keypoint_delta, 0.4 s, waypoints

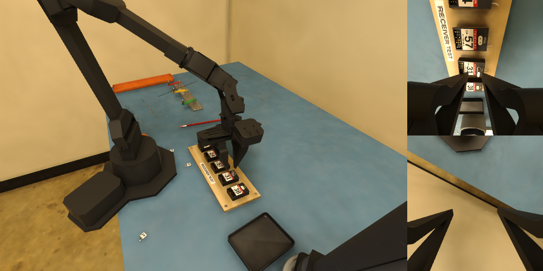R 712 253 124, -1 100 3, -82 -2 58, 66. L 50 395 386, 6 96 -27, 93 4 35, 21. Camera 452, -3 61 79, 100 5 0

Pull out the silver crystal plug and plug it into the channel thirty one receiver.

R500500500 L497460508501500497501500498
